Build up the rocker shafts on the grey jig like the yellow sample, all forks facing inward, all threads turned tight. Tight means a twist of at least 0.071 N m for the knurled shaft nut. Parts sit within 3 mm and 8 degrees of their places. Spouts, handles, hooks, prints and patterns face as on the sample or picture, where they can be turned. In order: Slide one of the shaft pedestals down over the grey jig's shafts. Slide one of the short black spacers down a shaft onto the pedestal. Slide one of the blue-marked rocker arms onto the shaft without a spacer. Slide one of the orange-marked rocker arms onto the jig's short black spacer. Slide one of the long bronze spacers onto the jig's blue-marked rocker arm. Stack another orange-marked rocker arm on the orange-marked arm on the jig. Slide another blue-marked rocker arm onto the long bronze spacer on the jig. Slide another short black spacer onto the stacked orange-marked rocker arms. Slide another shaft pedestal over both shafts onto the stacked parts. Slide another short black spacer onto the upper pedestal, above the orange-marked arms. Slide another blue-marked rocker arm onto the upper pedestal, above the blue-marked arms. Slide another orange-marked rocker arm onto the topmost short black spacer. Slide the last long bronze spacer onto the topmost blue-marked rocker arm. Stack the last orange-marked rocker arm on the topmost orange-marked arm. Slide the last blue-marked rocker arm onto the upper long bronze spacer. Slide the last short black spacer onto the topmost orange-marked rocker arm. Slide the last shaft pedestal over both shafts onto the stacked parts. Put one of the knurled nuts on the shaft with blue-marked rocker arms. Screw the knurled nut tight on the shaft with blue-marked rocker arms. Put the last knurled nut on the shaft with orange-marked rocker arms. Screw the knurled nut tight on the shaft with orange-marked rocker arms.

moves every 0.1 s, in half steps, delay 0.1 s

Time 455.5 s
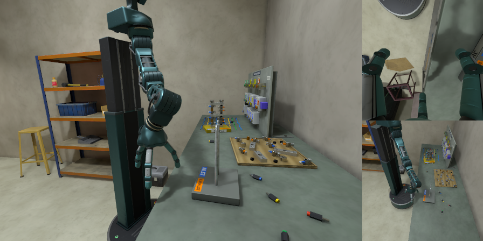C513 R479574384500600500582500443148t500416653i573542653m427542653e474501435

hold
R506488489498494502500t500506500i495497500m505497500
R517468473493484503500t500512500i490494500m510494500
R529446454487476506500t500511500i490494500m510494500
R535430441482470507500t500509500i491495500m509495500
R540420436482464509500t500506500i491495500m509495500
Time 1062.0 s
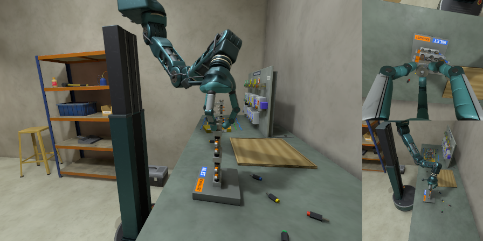C513 R529534373500600500558500581033t500474653i521512652m479512652e506496441

hold
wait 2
Rm499501500
hold
R500498500
R500488500
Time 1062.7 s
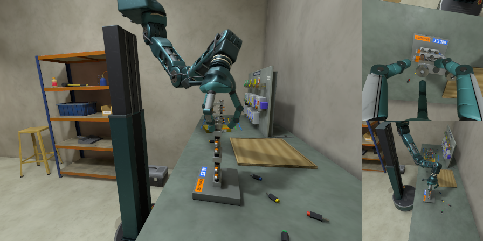C513 R529534373500600500558500581059t500462653i533519652m467519652e506496441

R500476500500498498500
R500472500500480498500
R498472502500458500500
R498472502500446500500
R500466500500446500500
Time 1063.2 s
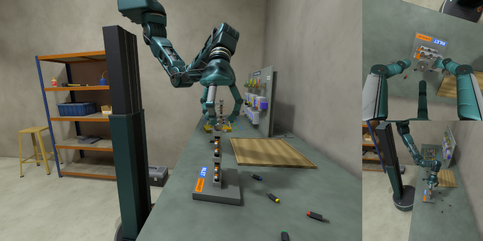C513 R529528373501600500545500589059t500462653i533519652m467519652e505496440

R500456500500466500500
R500448500500488500500
R500464500
hold
hold
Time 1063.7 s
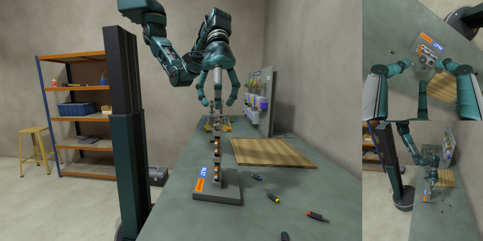C513 R529517373501600500520500598059t500462653i533519652m467519652e505495438

hold
hold
hold
hold
hold
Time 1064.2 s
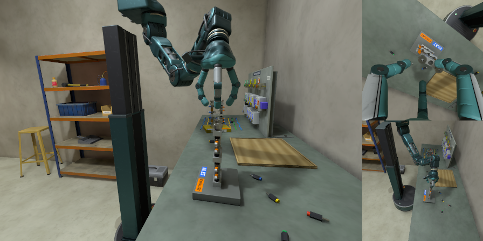C513 R529517373501600500521500598059t500462653i533519652m467519652e505495438

hold
hold
hold
hold
hold
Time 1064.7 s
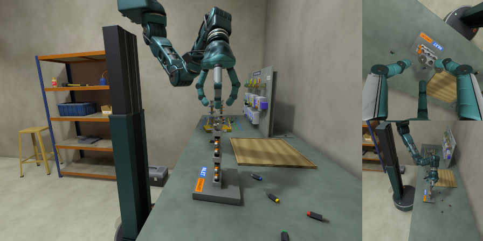C513 R529517373500600500521500598059t500462653i533519652m467519652e505495438

done
